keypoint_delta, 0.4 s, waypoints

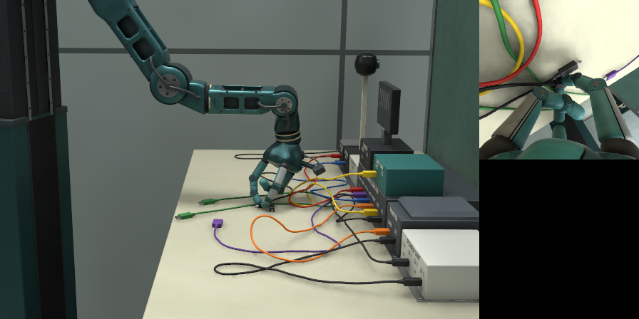R 61 468 1543, -40 87 -30, -69 -50 -52, 20, tips 0 29 104, 11 7 150, -12 7 150. Base. Camera 480, 0 23 97, 100 -1 0

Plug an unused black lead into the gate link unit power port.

R498473510490487474517499485t500500500i486492491m514492491
